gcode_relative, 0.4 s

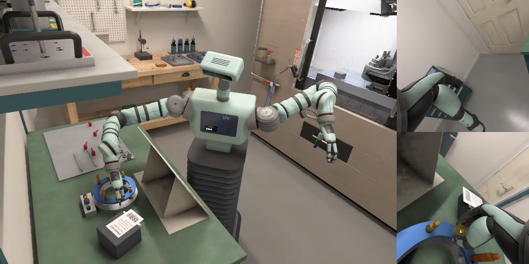R 561 -319 75, -1 0 -100, 82 57 0, 20, tips 13 23 104, 21 54 105, 5 57 106. L 329 450 304, 0 0 -100, -91 -42 0, 81, tips 13 10 103, 18 -89 104, 3 -90 105. Base. Camera 1303 157 882, -85 -18 -50, -24 97 5

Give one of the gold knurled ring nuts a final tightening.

T1 G91 G1 X0.4 Y0.7 Z0.5 A0.0 B-0.3 C-22.6 S5.5
T1 M100 (middle) -0.2 -1.4 -0.6
T2 G91 G1 X-0.3 Y0.6 Z-0.2
